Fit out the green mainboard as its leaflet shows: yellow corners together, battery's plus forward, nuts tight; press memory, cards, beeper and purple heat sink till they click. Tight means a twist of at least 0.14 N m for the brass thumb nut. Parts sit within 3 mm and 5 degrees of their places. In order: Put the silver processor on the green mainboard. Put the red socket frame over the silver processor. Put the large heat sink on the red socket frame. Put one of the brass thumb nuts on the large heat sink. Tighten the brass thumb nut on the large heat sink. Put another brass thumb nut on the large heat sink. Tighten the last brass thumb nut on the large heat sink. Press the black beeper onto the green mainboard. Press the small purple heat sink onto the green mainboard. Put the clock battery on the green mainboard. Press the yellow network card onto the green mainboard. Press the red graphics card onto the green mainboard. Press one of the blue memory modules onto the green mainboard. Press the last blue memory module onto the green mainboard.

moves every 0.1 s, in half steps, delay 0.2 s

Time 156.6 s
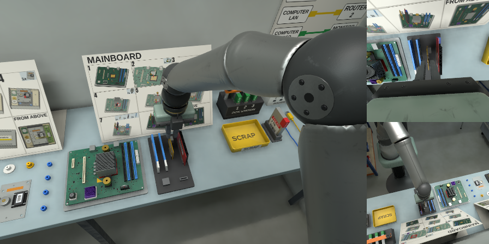C552 R501645351496600499597504523012e541533290

hold
R497510501
R497524501
R497536501501500498500
R497542501e479516513
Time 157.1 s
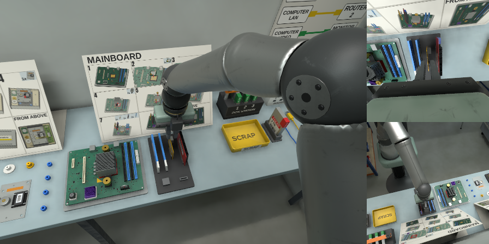C552 R501648351496600499597504523012e540534291

R498540499
R500528500
R500514500
R498506499
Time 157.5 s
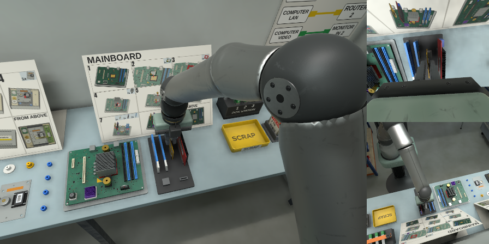C552 R501656351497600499597503523012e537537293

hold
R500500500
R500498500500500500488
hold
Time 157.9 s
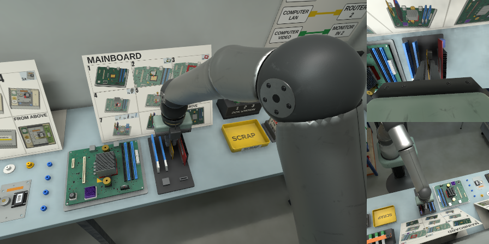C552 R501657351497600500597503523012e537537294

R500500500
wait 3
R500490500
R500476500
R498456499
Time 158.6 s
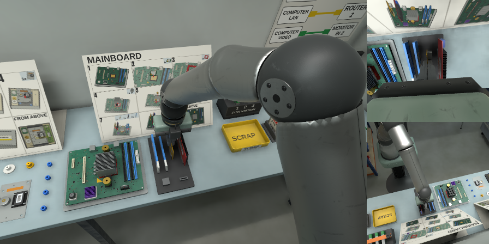C552 R501656351497600499597503523001e537537293

R491440499
R466436494
R436440488
R416452484
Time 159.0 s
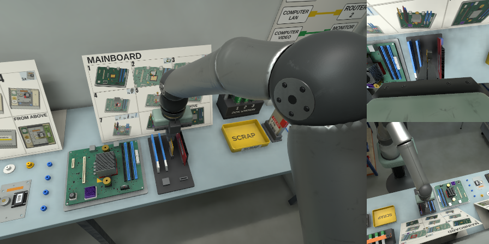C552 R499645351497600500597503523001e538533288

R409466482499500497500
R404478481
R402486480
R402490480
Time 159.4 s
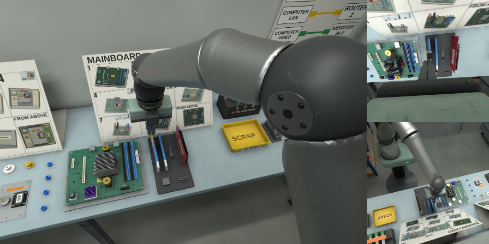C552 R480636347498600500597502523001e530535286

R401496482501500498500
R401502482
R402506480
R402510480
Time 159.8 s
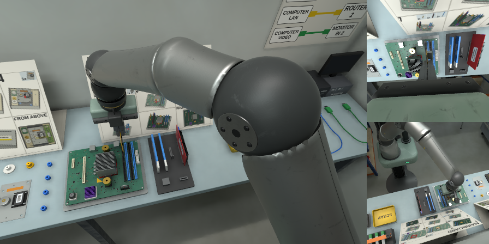C552 R458634343499600500597501523001e519543286

R401516482
R404526481500498500500
R413536482
R434546487
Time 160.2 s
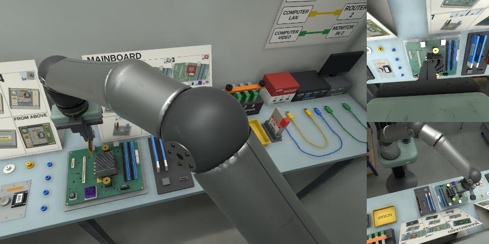C552 R436637338499600500597501524001e505556287

R457550493
R479540498
R494528498
R500516500
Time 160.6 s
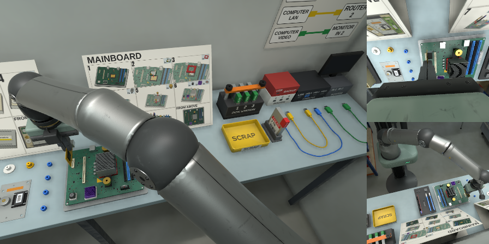C552 R423647336500600500597500524001e497569288

R500506500
R500500500501500498500
hold
R500500500500500500500
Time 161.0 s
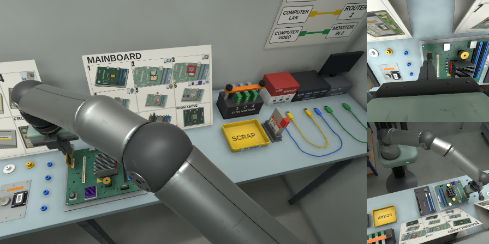C552 R423650336500600500597500524001e497569288

hold
hold
hold
R500504500
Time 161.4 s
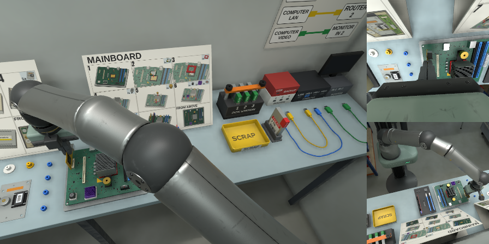C552 R423650336500600500597500524001e497569288

R499508497
R499510497
R500510500
R499512502
R500512500
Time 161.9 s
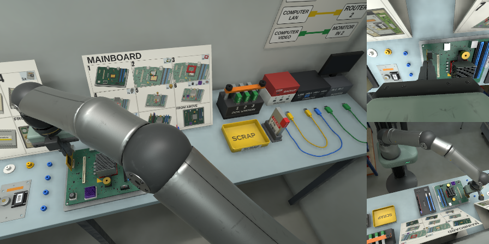C552 R423651335500600500597500524001e496570288

R500512500
R500514500
hold
hold
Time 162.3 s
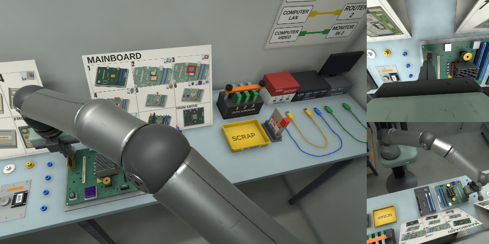C552 R423653335500600500597500524001e496570288

hold
R500510500
R500506500
R500502500
R500498500
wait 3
R500498500500500500514
R500498500500500500512
hold
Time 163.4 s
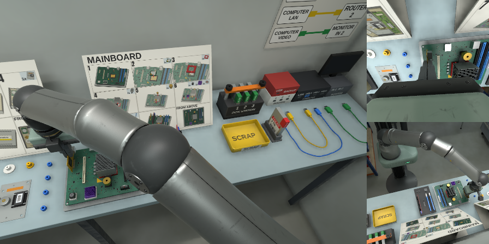C552 R423653336500600500597500524001e496570288

hold
hold
hold
R500486500
R502470501
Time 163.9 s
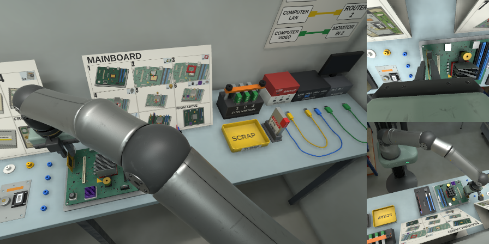C552 R423653336500600500597500524012e496570288

R515452503
R533444505
R564456509
R592478514
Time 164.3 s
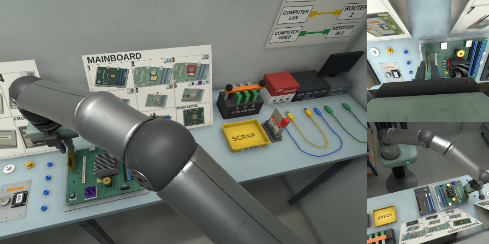C552 R426643336500600500597500524012e500563287

R605492516
R605496516
R605500516
R607502517499500502512
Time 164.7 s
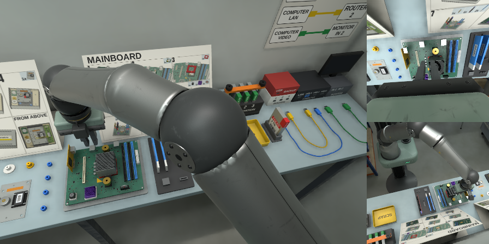C552 R448640339500600501597500524012e513547287

R605502516
R605502516
R605506516
R607506517
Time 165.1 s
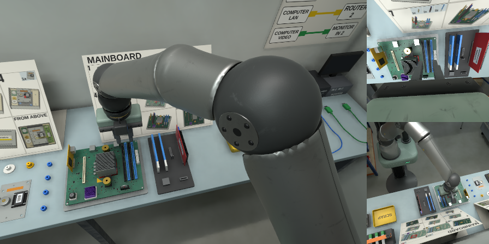C552 R472641343498600500597502524024e527537286

R605506516
R604508517500502500500
R598510516
R589510514
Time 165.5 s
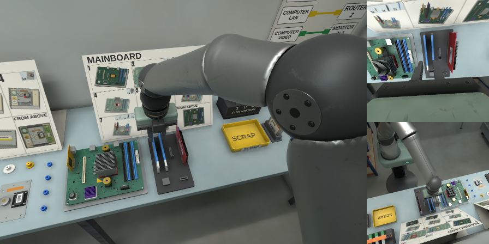C552 R495642347498600500597502524024e538531286

R565508510
R542508506
R521506502
hold
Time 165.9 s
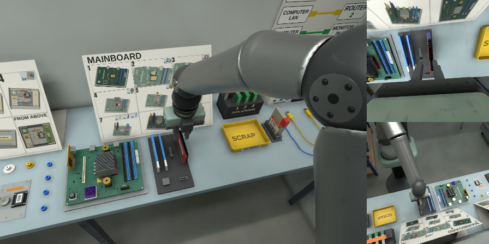C552 R510644349498600500597502523024e544529286

hold
R499500502
hold
hold
hold
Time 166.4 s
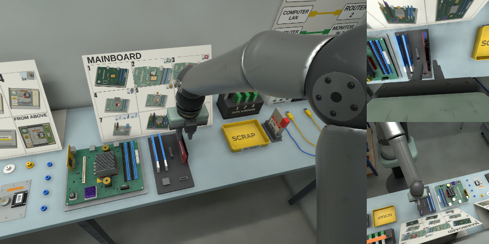C552 R511645349498600500597501523024e545530286

R500512500
R498524499500498500500
R498536499
R500542500
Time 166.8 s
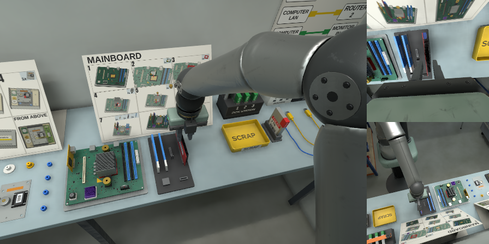C552 R511647349499600500597501524024e544530288

R500538500
R500528500
R500516500
hold
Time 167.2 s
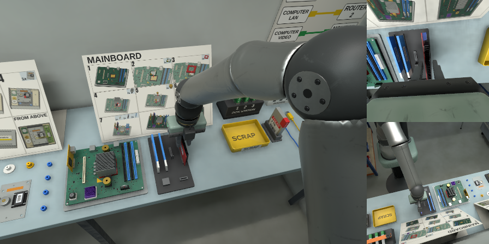C552 R511655349499600500597501524024e542534292

hold
R500500500500500500475
hold
hold
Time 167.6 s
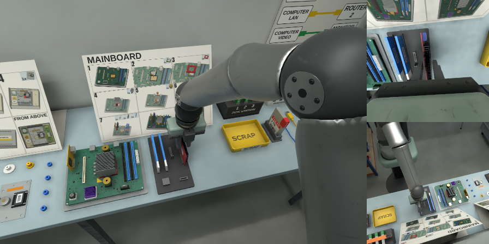C552 R511656349498600500597501524012e542534292

R500500500
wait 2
R500490500
R498476499
R496454499
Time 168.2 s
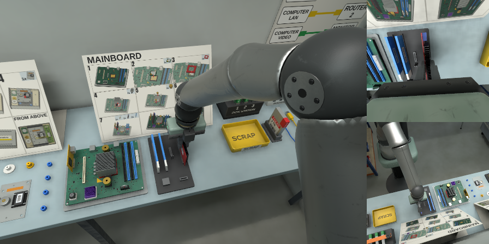C552 R511655349499600500597501524012e542534292

R488436497
R466428489
R439430483
R418444478
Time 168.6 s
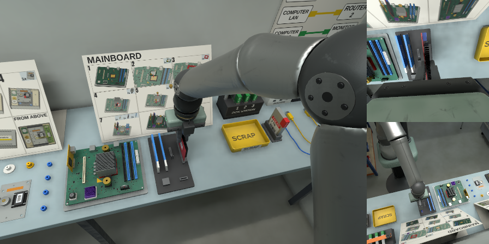C552 R507642348498600500597502524012e544529285

R410458476
R406470475
R404478474
R400488473501500498500
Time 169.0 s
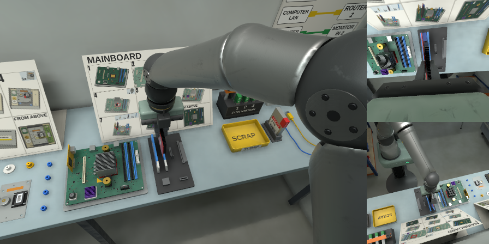C552 R488632343499600500597501524012e538529281

R400494473
R400500473500500500500
R403506473
R403514473
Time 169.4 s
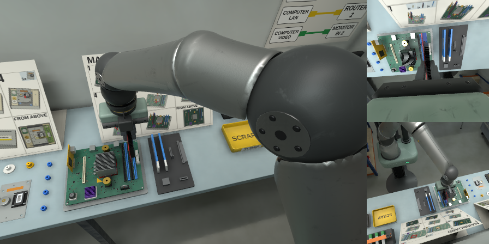C552 R466631337500600500597500524012e527534281

R403520473
R406532475
R416544477500500500500
R441554484
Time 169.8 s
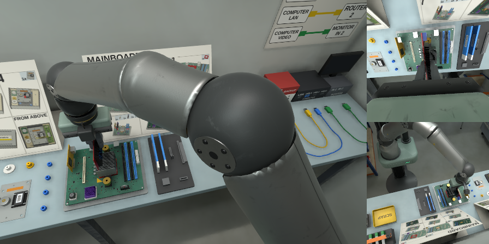C552 R444635331500600500597500524012e514544283

R463556490
R483546496
R496532499
R500516500
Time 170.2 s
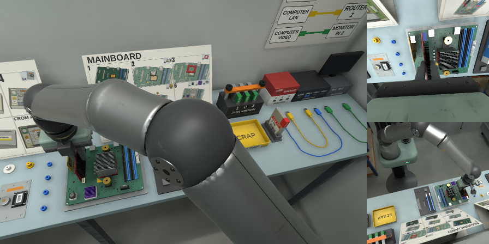C552 R435647328500600500597500524012e505553284

hold
hold
hold
hold
R502504501
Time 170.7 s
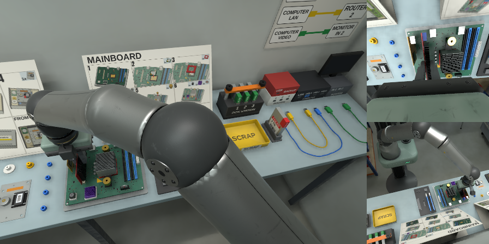C552 R435649328500600500597500524012e505554284

R501506503
R499508502
R500510500
R500512500
R500512500
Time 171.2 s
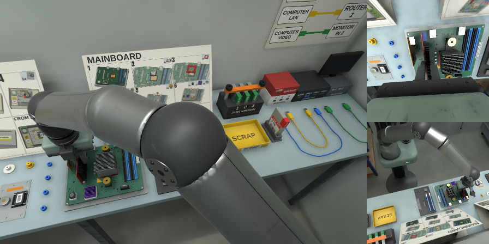C552 R435651328500600500597500524012e504555285

R500512500
R500512500
hold
hold
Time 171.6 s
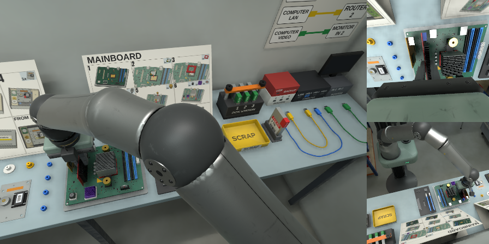C552 R435652328500600500597500524012e504555285

hold
R500508500
R500504500
R500500500
R500496500
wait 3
R500496500500500500515
R500496500500500500509
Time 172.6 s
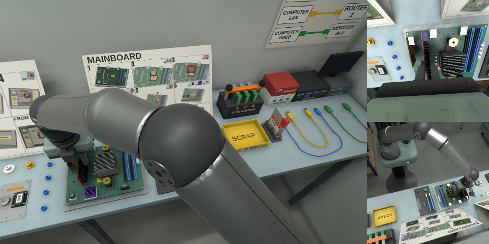C552 R435652328500600500597500524012e504555285

hold
hold
hold
hold
R500488500
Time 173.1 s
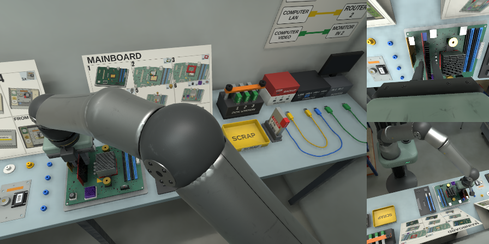C552 R435652328500600500597500524021e504555285

R500472500
R502448501
R509434504
R544450513499500502500
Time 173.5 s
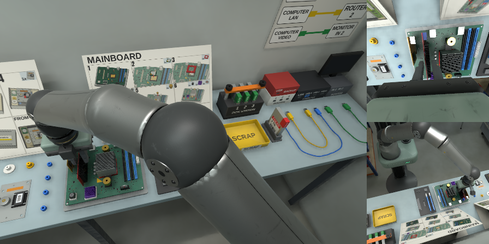C552 R435645328500600500597500524021e506553284

R580474525498500503500
R595492531499500504500
R596504529499498504496
R598510530498500503500
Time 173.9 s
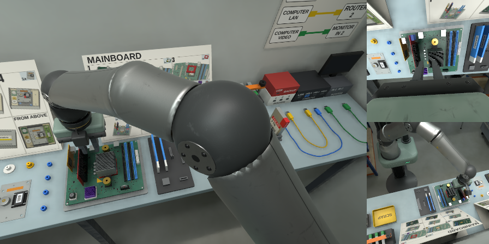C552 R450638333497600500597502524021e517542284

R599514533498500503500
R595520531499500504500
R591524530499500504500
R585530528
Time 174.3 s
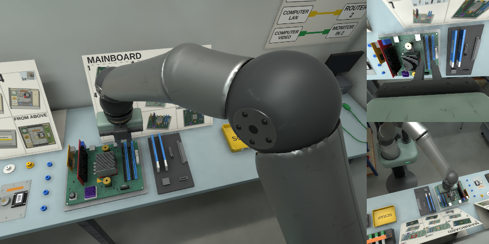C552 R471642340494600499597506524017e529536286

R574534523499500502500
R550532515499500502500
R529528510
R509518504
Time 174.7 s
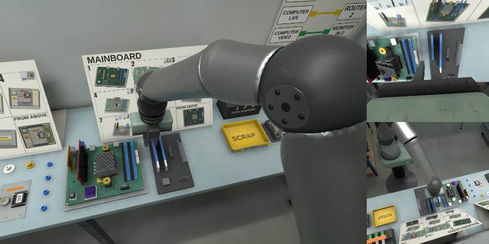C552 R487648345492600498597508524017e536535290

R502506501
hold
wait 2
R500512500499500502500
R498524499
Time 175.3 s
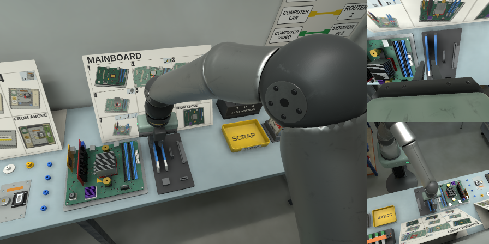C552 R488651346492600498597508524017e536535291

R498536499
R496540499
R496536499
R496528499502502501500
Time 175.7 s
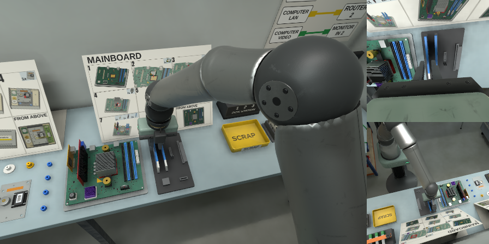C552 R488657345491600498597509524017e534539294

R498516499
hold
hold
R501500498500500500483
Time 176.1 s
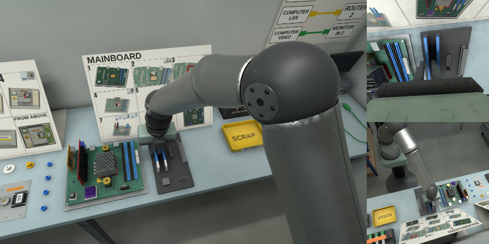C552 R487662345491600498597509524017e533540296

hold
R500500500
hold
hold
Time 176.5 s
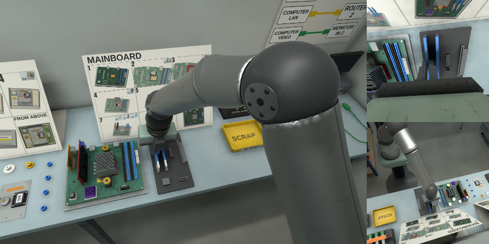C552 R488662345491600498597509524005e533540296

hold
R497488501499500502500
R496474499
R483458493500500500500
R467452488501500496500
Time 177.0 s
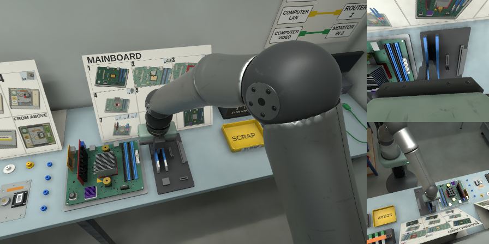C552 R487659345491600498597510524005e534539295

R440460479501500491500
R419478470502500489500
R419496470504500491500
R433506474503500492500
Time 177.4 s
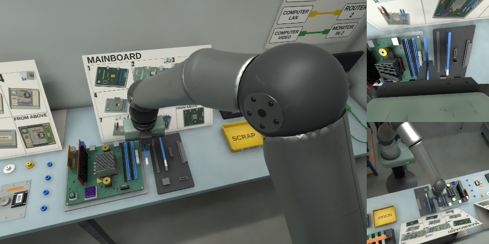C552 R475651341496600499597504524005e527538289

R461518486
R486524495
R500516500
R500506500
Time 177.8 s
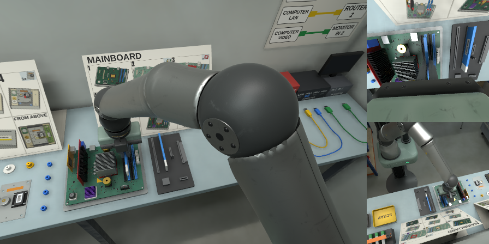C552 R465654337500600500597500524005e520543288

hold
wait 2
R500504500
R500508500500498500500
R501510498
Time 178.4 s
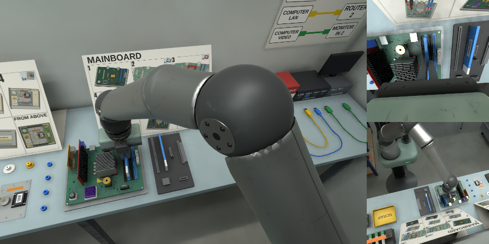C552 R465655337499600500597501524005e520543288

R501512498
R500512500
R500512500
R500512500
